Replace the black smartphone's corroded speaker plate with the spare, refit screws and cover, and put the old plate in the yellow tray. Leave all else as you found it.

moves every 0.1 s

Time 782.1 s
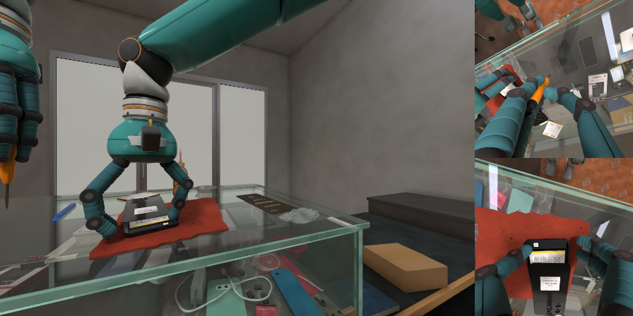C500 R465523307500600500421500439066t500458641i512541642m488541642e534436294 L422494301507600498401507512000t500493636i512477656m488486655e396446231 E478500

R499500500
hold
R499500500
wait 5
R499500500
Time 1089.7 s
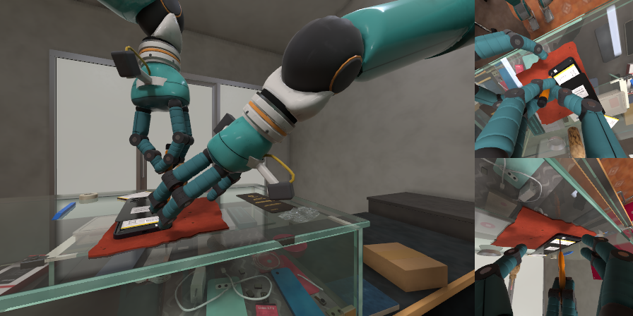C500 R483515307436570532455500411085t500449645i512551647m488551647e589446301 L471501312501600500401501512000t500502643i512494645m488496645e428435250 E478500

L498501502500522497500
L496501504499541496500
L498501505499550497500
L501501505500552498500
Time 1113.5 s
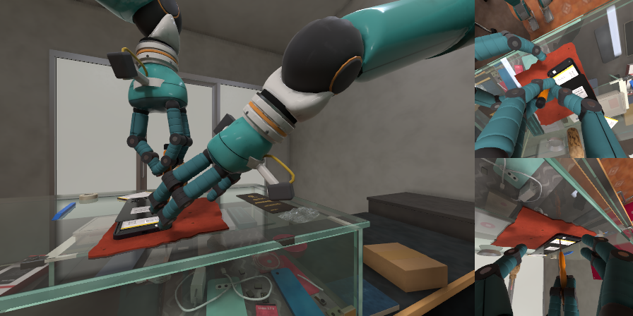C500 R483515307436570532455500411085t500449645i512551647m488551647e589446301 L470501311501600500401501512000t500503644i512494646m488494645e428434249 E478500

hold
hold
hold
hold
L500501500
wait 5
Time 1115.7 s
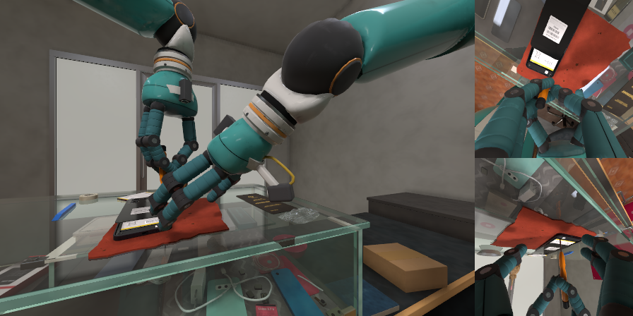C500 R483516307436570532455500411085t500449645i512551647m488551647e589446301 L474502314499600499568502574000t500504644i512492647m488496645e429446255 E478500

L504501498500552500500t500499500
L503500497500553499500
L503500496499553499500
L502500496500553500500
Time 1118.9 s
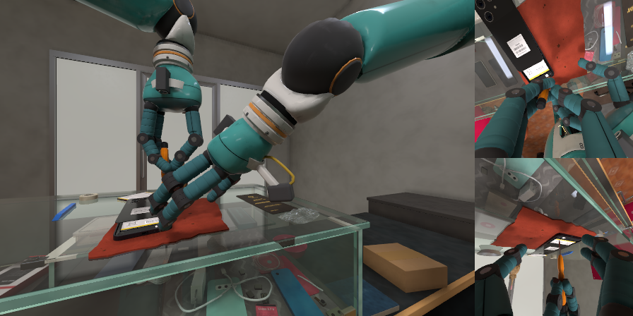C500 R483516307436570532455500411085t500449645i512551647m488551647e589446300 L475501313500600500600500508000t500504645i512494647m488495646e427448255 E478500

L498500504500447500500
L497500503501447500500
L496499502501447501500
L496500501500448500500
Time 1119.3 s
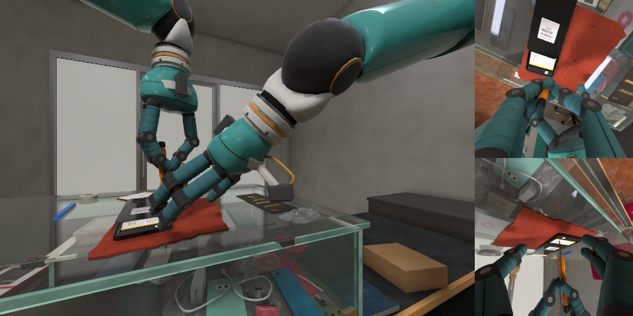C500 R483516307436570532455500411085t500449645i512551647m488551647e589446300 L473501314500600500564500577000t500504645i512494647m488495646e428445255 E478500

L496500500500448500500
L496500500500447501500e501489496
L496500499500447501500e501488495
L496500498500448500500e500490495
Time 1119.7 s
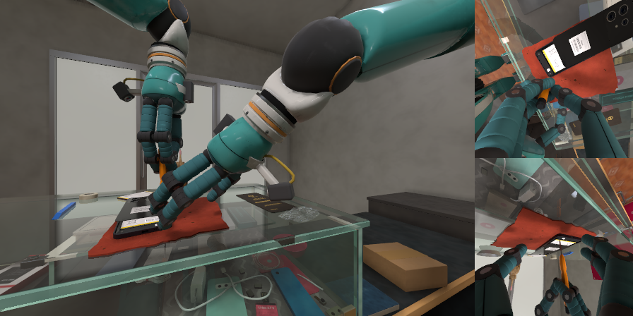C500 R483515307436570532455500411085t500449645i512551647m488551647e589446301 L472501314500600500491500600000t500504645i512494647m488495646e428441253 E478500

L497498497501448500500
L497500497500447501500
L498501497500448500500
L499500496500448500500
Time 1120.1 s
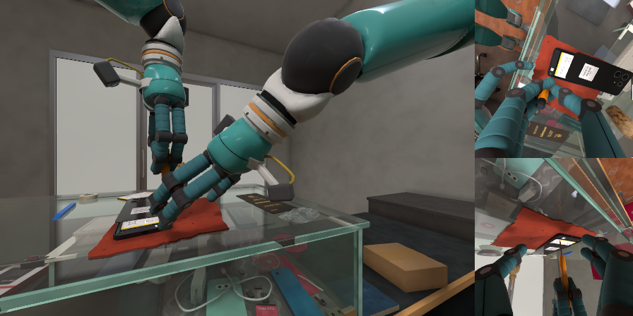C500 R483516307436570532455500411085t500449645i512551647m488551647e589446301 L471501313500600500423500564000t500504645i512494647m488495646e429437251 E478500

L499500496500447500500
L499500496500451501500
L500501497500470501500
L501501499500489500500
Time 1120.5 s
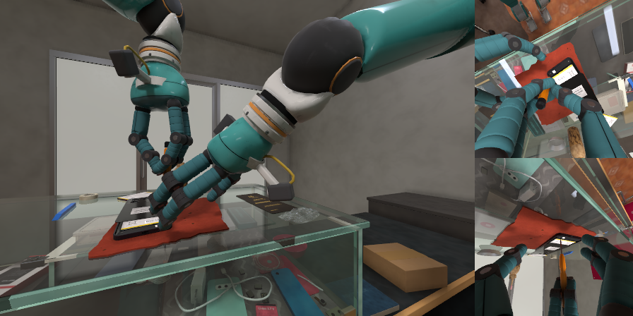C500 R483516307436569532455500411085t500449645i512551647m488551647e589446301 L470501311500600500401500513000t500504645i512494647m488495646e430433249 E478500

hold
hold
hold
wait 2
L499502501
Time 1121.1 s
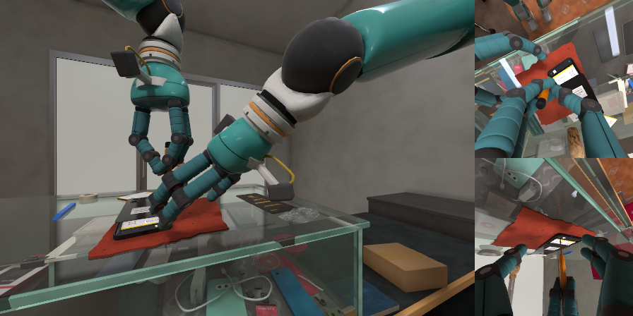C500 R483516307436570532455500411085t500449645i512551647m488551647e589446301 L471501311500600500401500512000t500504645i512494647m488495646e430433249 E478500

L499503501
L500502500
hold
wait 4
L501500500
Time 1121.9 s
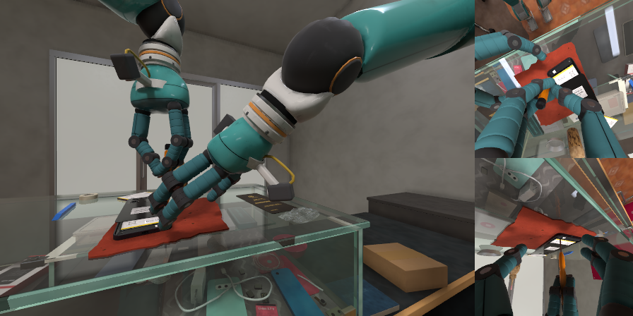C500 R483516307436570532455500411085t500449645i512551647m488551647e589446301 L470502311500600500401500512000t500504645i512494647m488495646e430434249 E478500

hold
hold
L500501500
hold
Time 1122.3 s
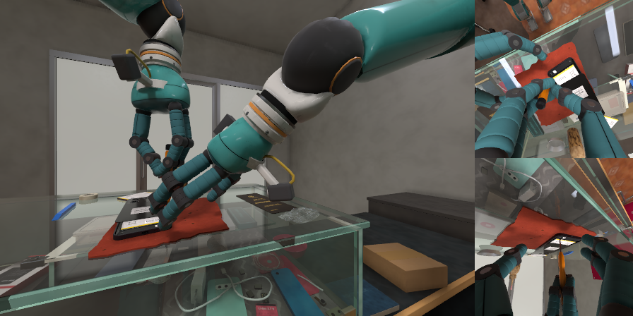C500 R483516307436570532455500411085t500449645i512551647m488551647e589446301 L471502311500600500401500512000t500504645i512494647m488495646e430434249 E478500

hold
L500501500
hold
hold
Lt500498499
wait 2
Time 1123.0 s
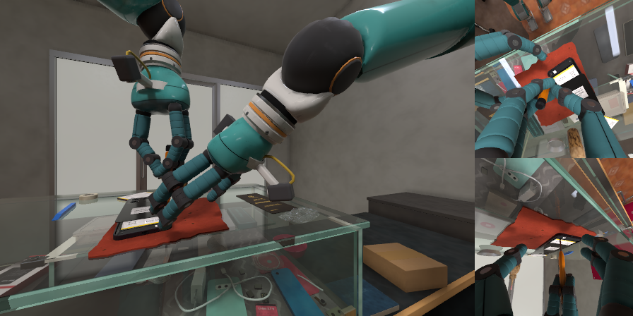C500 R483516307436570532455500411085t500449645i512551647m488551647e589446301 L471502312500600500401500512000t500503644i512494647m488495646e430434249 E478500

L499501502500522499500
L498501504499544498500
L499501505499552499500
L501501504500552500500
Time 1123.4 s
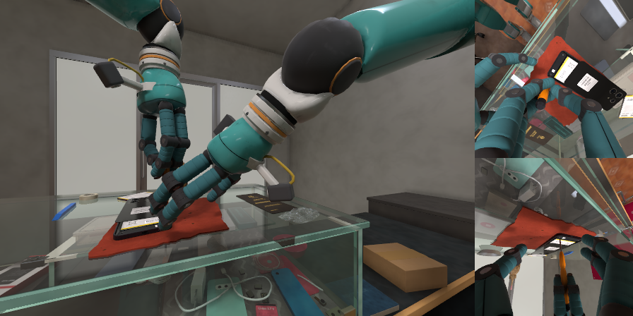C500 R483516307436570532455500411085t500449645i512551647m488551647e589446301 L470502313501600499419502559000t500503644i512493647m488496645e428438251 E478500

L503501504500553500500e502508505
L504501503500553500500
L504501502500552500500
L504501502500553500500
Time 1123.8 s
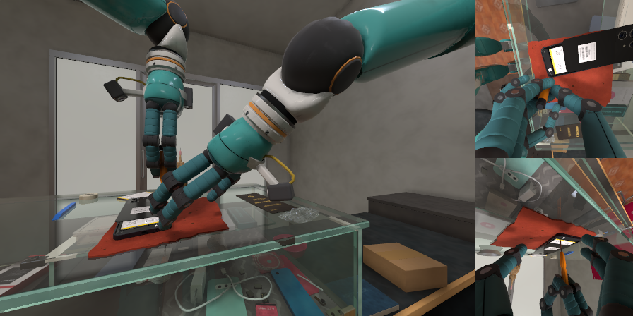C500 R483516307436570532455500411085t500449645i512551647m488551647e589446301 L472502314500600498485502599000t500503644i512493647m488496645e429442253 E478500

L504501501500553500500
L505501500500553500500
L505501499500553499500
L505501499500552499500
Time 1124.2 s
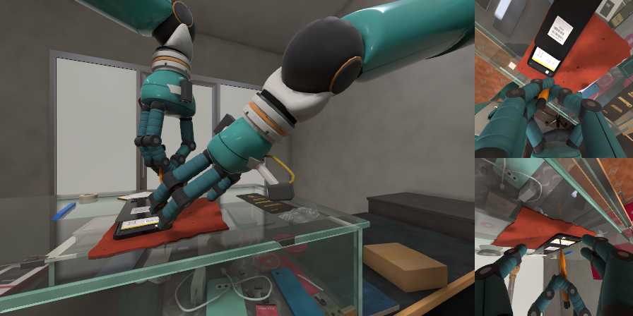C500 R483516307436570532455500411085t500449645i512551647m488551647e589446301 L473502314499600499560501580000t500503644i512493647m488496645e428446255 E478500

L504501498500552500500
L503501497500553500500t500499500
L502501496499553500500e497503500
L502501496499553500500
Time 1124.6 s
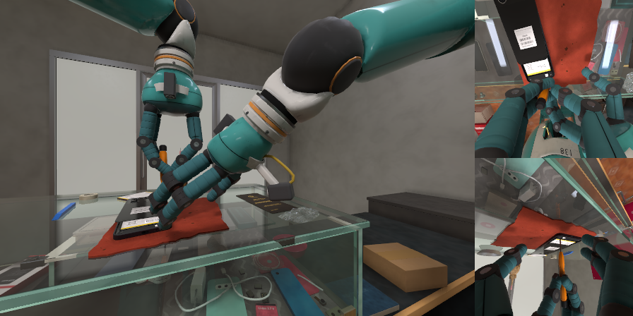C500 R483516307436570532455500411085t500449645i512551647m488551647e589446301 L475502313498600500599502513000t500503645i512493647m488496645e427448256 E478500

L501501496500552499500t500499499
L500501496500552499500
L499501495500553500500
L498501496499553500500
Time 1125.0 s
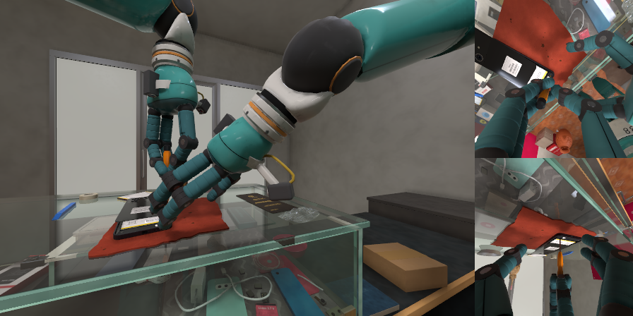C500 R483515307436570532455500411085t500449645i512551647m488551647e589446301 L475502311499600502579502439000t500504644i512493647m488496645e425450256 E478500

L497501496499553500500
L496501497499552499500
L496501498499552499500e493504498
L496501498500553500500
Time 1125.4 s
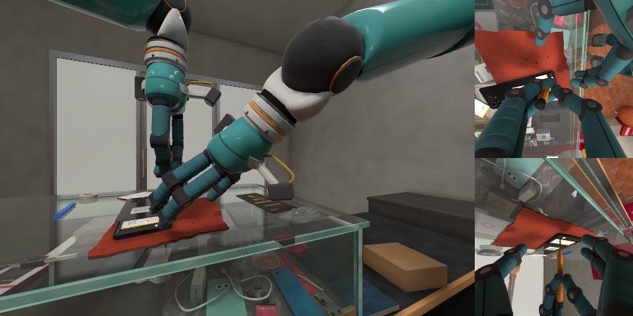C500 R483515307436570532455500411085t500449645i512551647m488551647e589446301 L474502310500600501513501401000t500504644i512493647m488496645e422453255 E478500

L496501499500553500500
L495501500499549500500
L497501500499530500500
L499501500500511500500
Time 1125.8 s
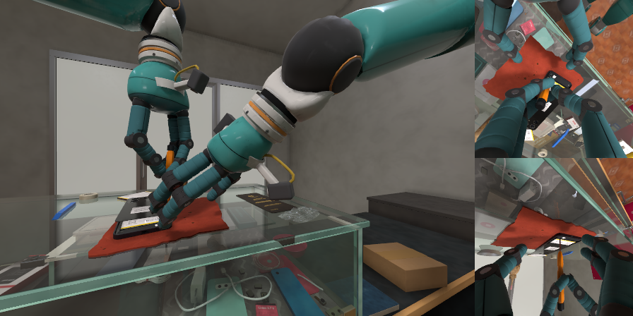C500 R483515307436570532455500411085t500449645i512551647m488551647e589446301 L472502310501600501450502413000t500504644i512493647m488496645e420455255 E478500

L500501500500502500500
hold
hold
L499497500
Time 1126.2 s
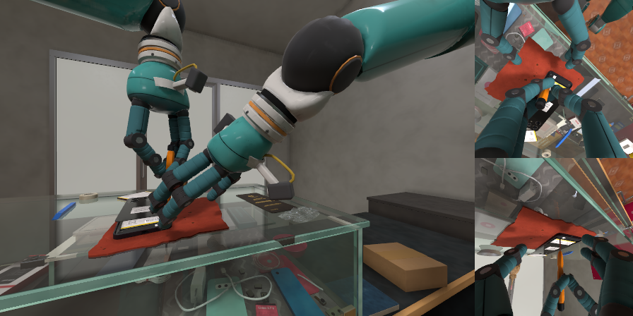C500 R483515307436570532455500411085t500449645i512551647m488551647e589446301 L472502309501600501448502414000t500504644i512493647m488496645e420455255 E478500

L500495501500496500500
L502495501499478501500
L504498501499458501500
L504500502500450501500
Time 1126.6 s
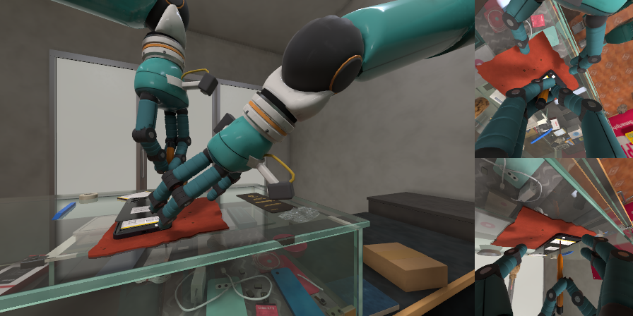C500 R483515307436569532455500411085t500449645i512551647m488551647e589446301 L473501310500600500488500401000t500504644i512494647m488495646e422454256 E478500

L504500502500448501500
L503500502500447500500
L503500502500448500500e505492499
L502500503500448500500
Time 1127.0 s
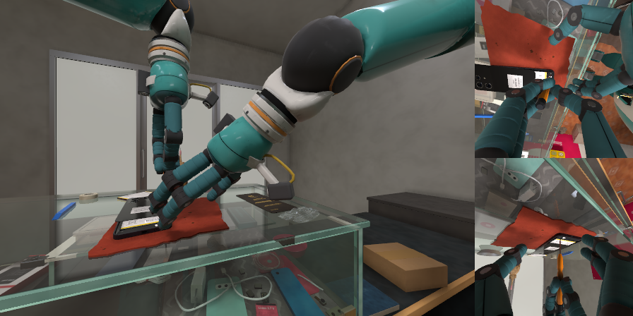C500 R483515307436569532455500411085t500449645i512551647m488551647e589446301 L474501311500600500562500421000t500504644i512494647m488495646e424451256 E478500

L502499504501448500500
L500501504501447500500
L500500504500447501500
L499500503500448501500
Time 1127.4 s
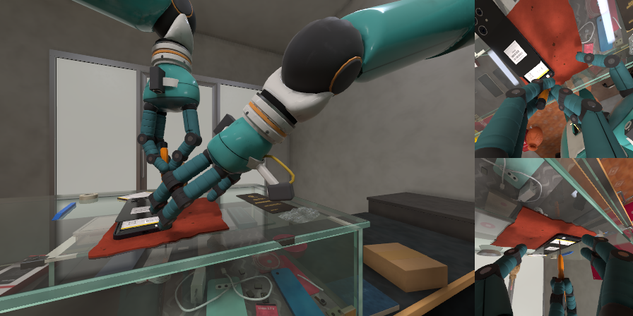C500 R483516307436570532455500411085t500449645i512551647m488551647e589446301 L475501313500600500599500489000t500504644i512494647m488495646e426448256 E478500

L499500503500448500500
L498500503501447500500
L497500503501448501500e503490497
L497500502500448501500t500498500
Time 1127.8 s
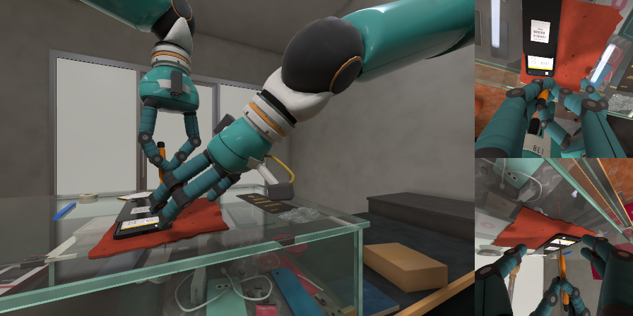C500 R483515307436570532455500411085t500449645i512551647m488551647e589446301 L474501314500600500578500563000t500504644i512494647m488495646e428445255 E478500

L497500501500448500500
L497500500500448500500
L496500500500447500500m500501500
L496499500501448501500
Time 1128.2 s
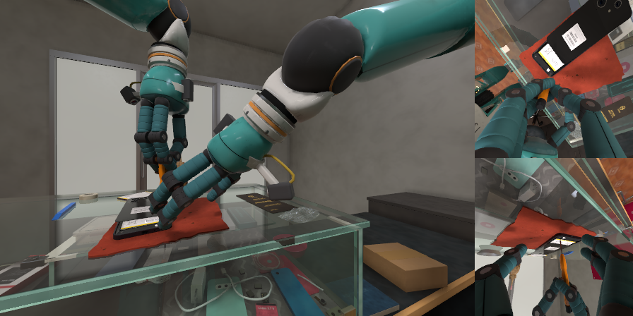C500 R483515307436570532455500411085t500449645i512551647m488551647e589446301 L472501314500600500510500599000t500503645i512494647m488495646e428442254 E478500

L496500499500448501500i500503499
L497500498500447500500e502489495
L498500497500448500500
L498500496500448500500t500499499
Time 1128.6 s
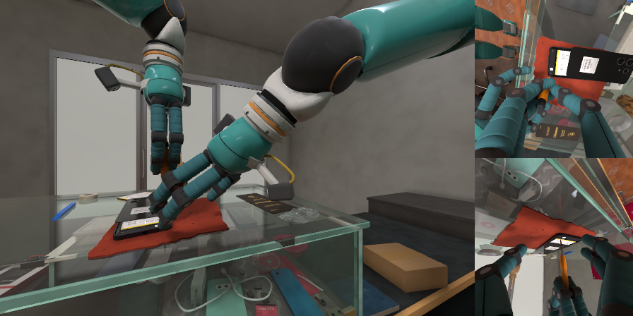C500 R483516307436569532455500411085t500449645i512551647m488551647e589446300 L471501313500600500437500578000t500503645i512494647m488495646e428438251 E478500

L499501496500447501500
L499499497500447501500
L500499497500452500500
L500501498500470500500
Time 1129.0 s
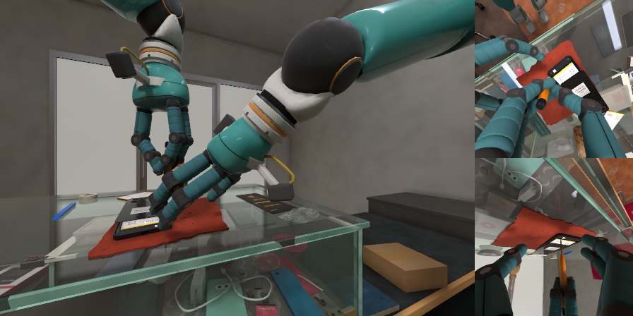C500 R483516307436570532455500411085t500449645i512551647m488551647e589446301 L471501312500600500401500516000t500504645i512494647m488495646e430434249 E478500

L500502499500489500500
hold
hold
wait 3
L499501501
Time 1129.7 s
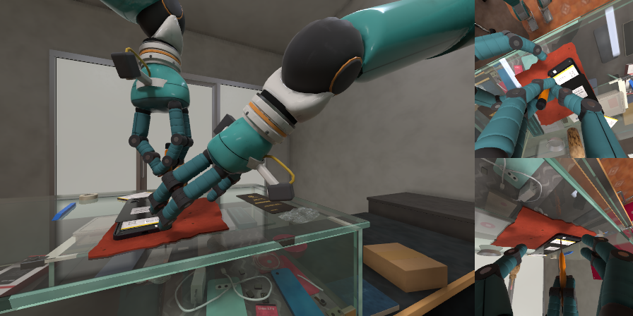C500 R483516307436570532455500411085t500449645i512551647m488551647e589446301 L471501311500600500401500512000t500504645i512494647m488495646e430433249 E478500

L499502502
hold
hold
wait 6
L500501500
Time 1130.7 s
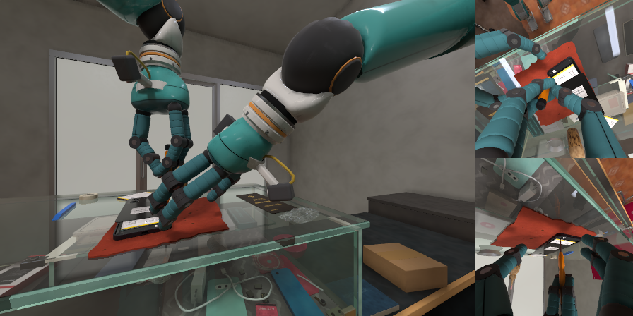C500 R483516307436570532455500411085t500449645i512551647m488551647e589446301 L470502312500600500401500512000t500504645i512494647m488495646e430434249 E478500

hold
L500501500
hold
L500501500
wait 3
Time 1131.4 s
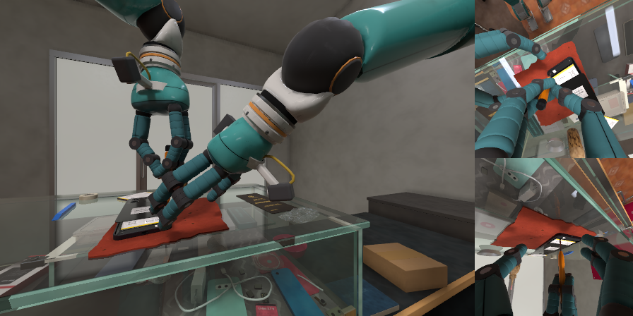C500 R483516307436570532455500411085t500449645i512551647m488551647e589446301 L470502312500600500401500512000t500504645i512494647m488495646e430434250 E478500

L500501502500522499500
L500502504499544499500
L500502505499552499500
L502502504500552499500e500510506
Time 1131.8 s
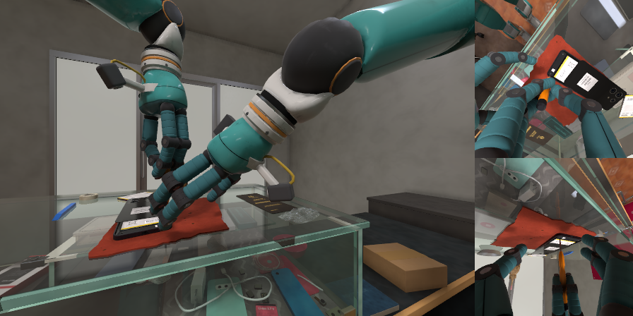C500 R483516307436570532455500411085t500449645i512551647m488551647e589446301 L470502313501600499419502559000t500504645i512494647m488496646e429438252 E478500

L503502503500553500500e502508505
L504501503500553500500
L505501502500553500500
L505501501500553500500
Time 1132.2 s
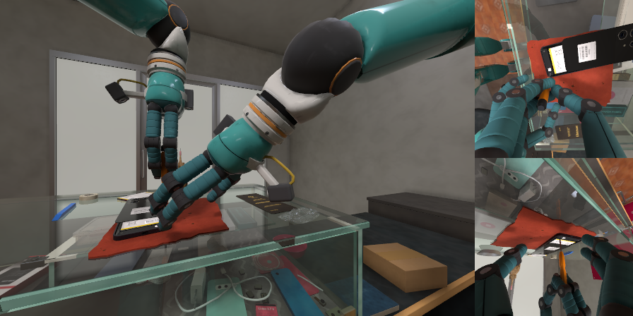C500 R483516307436570532455500411085t500449645i512551647m488551647e589446301 L472503314500600498485502599000t500504645i512494647m488496645e429442254 E478500

L505501500500553500500
L505501500500553499500
L504501499500553499500
L504501498500553500500
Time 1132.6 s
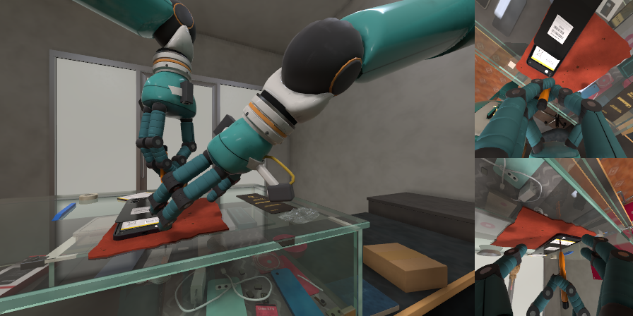C500 R483516307436570532455500411085t500449645i512551647m488551647e589446301 L474503314499600499559501580000t500504645i512494647m488496645e429446255 E478500

L504501497500554500500
L503502496500553500500m500499500e497503501
L501501496500553500500
L501501495499553500500
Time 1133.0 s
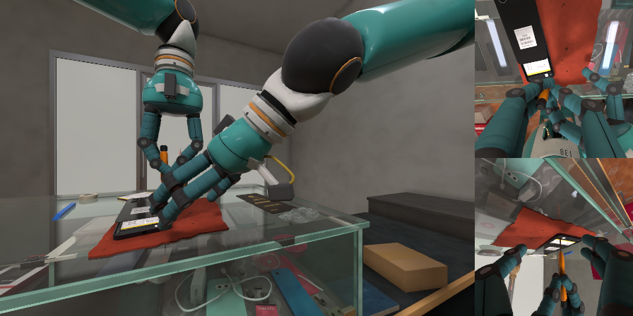C500 R483516307436570532455500411085t500449645i512551647m488551647e589446301 L475503313498600501599502514000t500504645i512494647m488496645e427447255 E478500

L500501495499553499500
L500501495499553499500t500499499
L499502496500553500500
L498501496500553500500
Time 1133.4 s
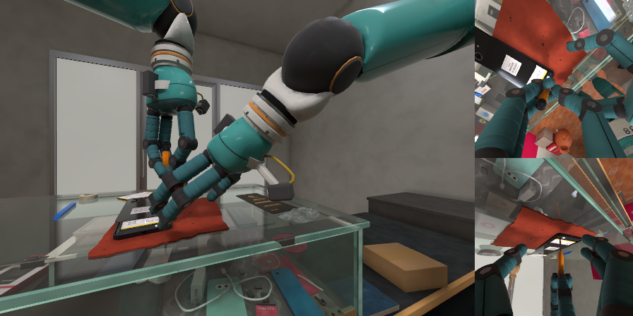C500 R483516307436570532455500411085t500449645i512551647m488551647e589446301 L475503311499600502580502440000t500504644i512494647m488497645e425450255 E478500

L496501497499553500500
L496502498499553499500
L496502498499552499500m500498501e494505499
L495501498499553500500
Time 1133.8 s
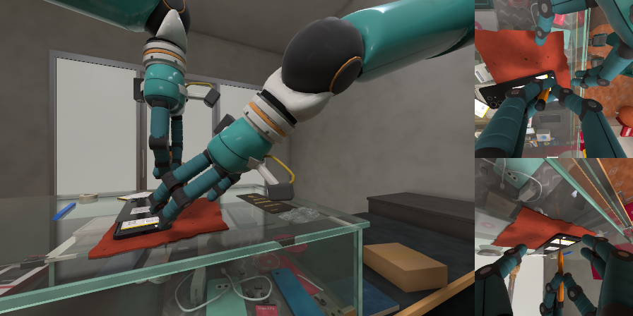C500 R483516307436570532455500411085t500449645i512551647m488551647e589446301 L473503310500600502513502401000t500504644i512494647m488496645e422453255 E478500

L496500500500553500500
L496501501500549500500
L497501501499530500500
L499500500499510500500
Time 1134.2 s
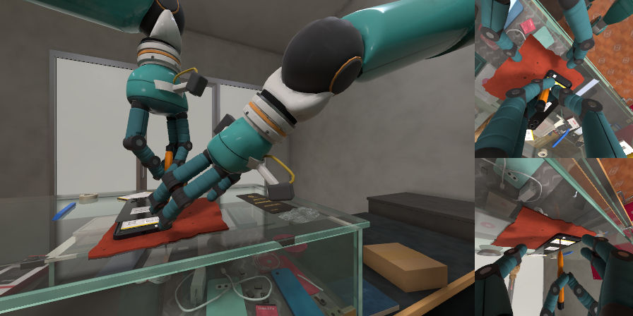C500 R483516307436570532455500411085t500449645i512551647m488551647e589446301 L472503310501600501450502413000t500504644i512494647m488496645e420456255 E478500

L500500500500502500500
hold
hold
hold
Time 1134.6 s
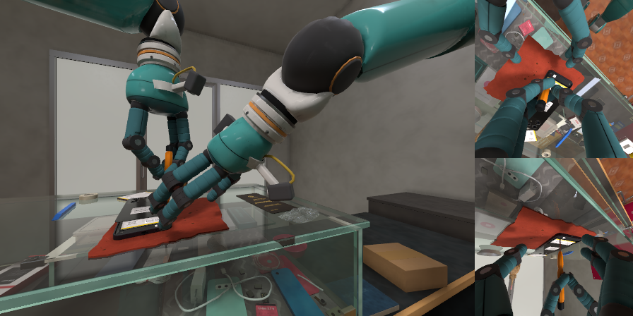C500 R483516307436570532455500411085t500449645i512551647m488551647e589446301 L472503310501600501448502414000t500504644i512494647m488496646e420456255 E478500

L500497500
L501494500500496500500
L502495500499478501500
L504498500499459501500
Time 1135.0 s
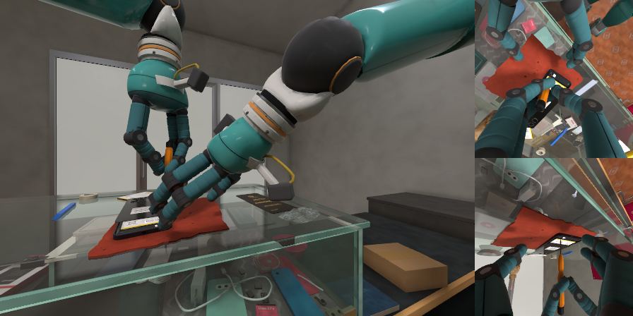C500 R483515307436570532455500411085t500449645i512551647m488551647e589446301 L472501310500600501461501408000t500504644i512494647m488496646e421454255 E478500

L505499501499450501500
L504500501500448500500
L503500501501448500500e504491499
L503500502501448500500
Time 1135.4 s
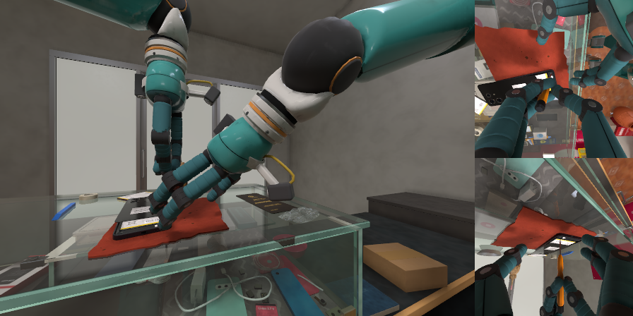C500 R483516307436570532455500411085t500449645i512551647m488551647e589446301 L474501310500600500536500407000t500504644i512494647m488496646e423452255 E478500

L503500503500447500500
L502501503500447500500
L501500504500448501500
L501500504500448501500
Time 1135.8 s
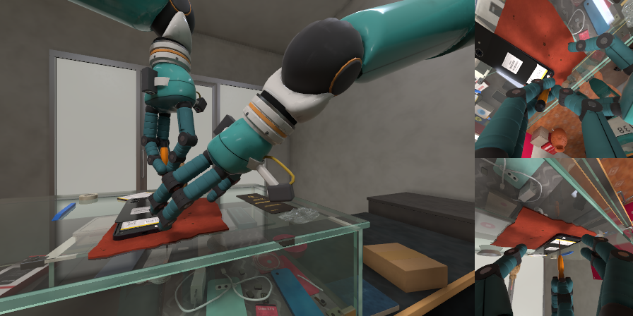C500 R483516307436570532455500411085t500449645i512551647m488551647e589446300 L474501312500600500592500461000t500504644i512494647m488496646e426449255 E478500

L501500503501448500500
L499500503501447500500m500499500e503491498
L498500503500447500500t500498500m500499500
L498499503500448500500m500500501
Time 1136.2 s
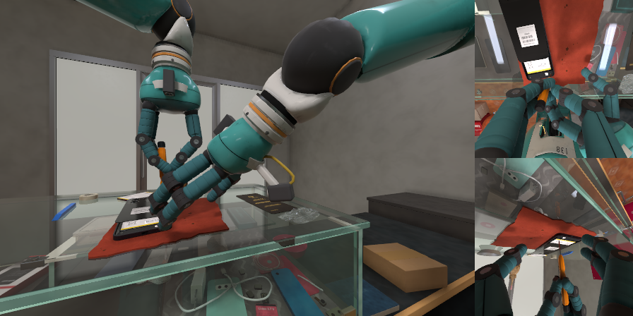C500 R483516307436570532455500411085t500449645i512551647m488551647e589446301 L474501313500600500593500537000t500504644i512494647m488495645e427446255 E478500

L498500503500448501500m500501500
L497500503500448501500m500501500
L496500501501447501500
L496500500501448500500
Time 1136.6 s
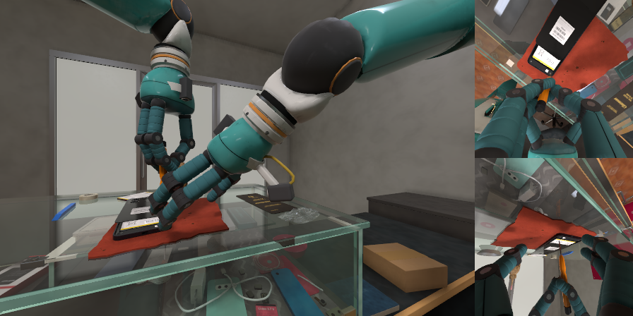C500 R483516307436570532455500411085t500449645i512551647m488551647e589446300 L473501314500600500539500592000t500504645i512494647m488496646e428443254 E478500

L497500500500448500500e502490496
L496500500500447500500
L497500499500448500500
L497499498500448500500
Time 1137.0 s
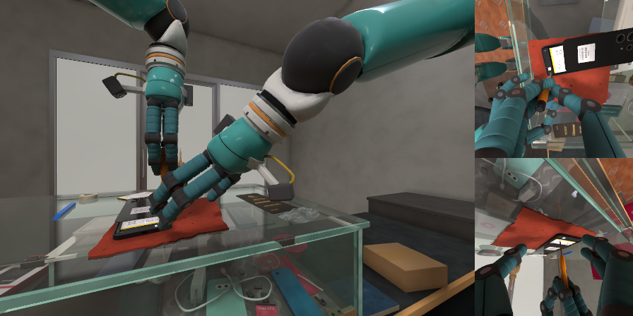C500 R483516307436570532455500411085t500449645i512551647m488551647e589446301 L472501314500600500462500593000t500504645i512494647m488496646e429439252 E478500

L497500497500447501500
L498500496500447501500
L499500496500447500500
L499500497500451500500
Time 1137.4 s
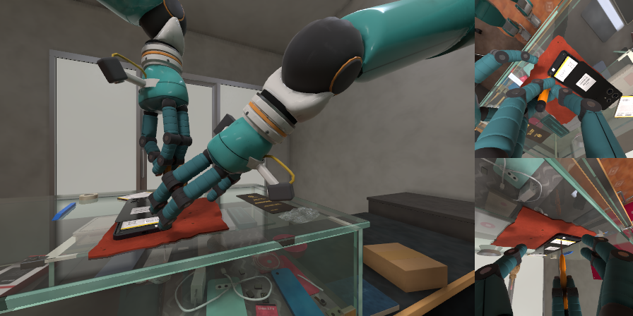C500 R483516307436570532455500411085t500449645i512551647m488551647e589446301 L471501312500600500408500538000t500504645i512494647m488496646e430435250 E478500

L499501498500470500500
L500502499500490500500
L500501500500498500500
hold
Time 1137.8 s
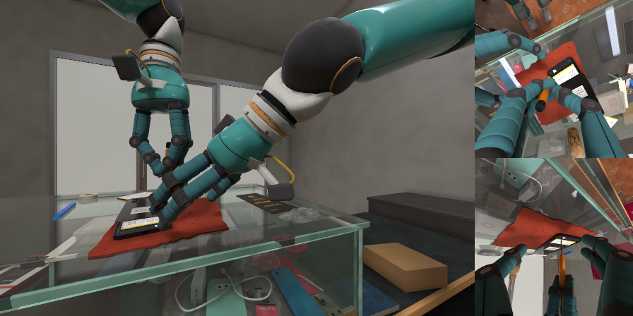C500 R483516307436570532455500411085t500449645i512551647m488551647e589446301 L471502312500600500401500512000t500504645i512494647m488496646e430433249 E478500

hold
hold
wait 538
L500502501
L501504502
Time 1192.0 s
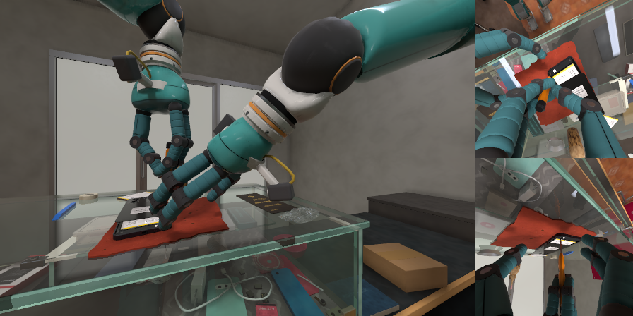C500 R483516307436570532455500411085t500449645i512551647m488551647e589446301 L471502312500600500401500512000t500504645i512494647m488496646e430434249 E478500

hold
hold
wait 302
L500501500
hold
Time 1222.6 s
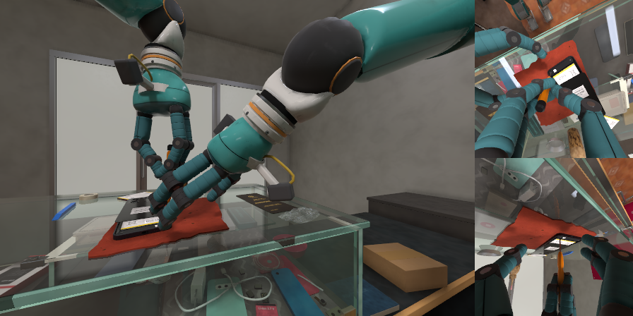C500 R483516307436570532455500411085t500449645i512551647m488551647e589446301 L471503312500600500401500512000t500504645i512494647m488496646e430434250 E478500

hold
L500501500
L500501500500504500500
L499502501500522498500e496503500
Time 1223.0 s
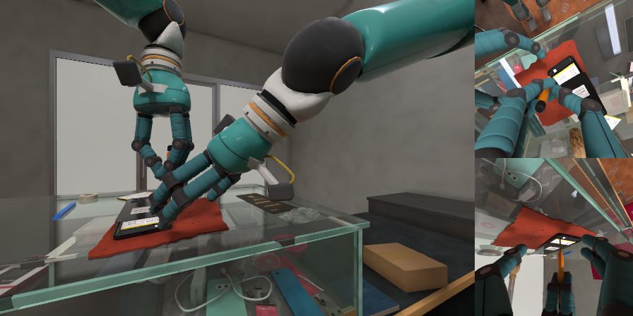C500 R483516307436570532455500411085t500449645i512551647m488551647e589446301 L471503312501600500402501519000t500504645i512494647m488496646e430434250 E478500

L498502502500541497500
L499501503500551498500
L501501504500553499500
L503501504500552499500
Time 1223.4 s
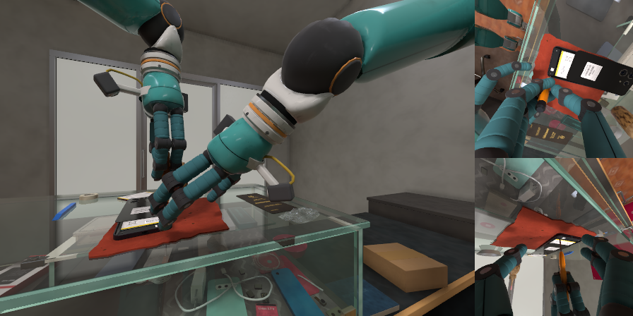C500 R483516307436570532455500411085t500449645i512551647m488551647e589446301 L471503314503600499440503580000t500504645i512494647m488496646e428439252 E478500

L504501503500553500500
L505501502500553500500
L505501501500553500500m500499500
L504501500500553499500
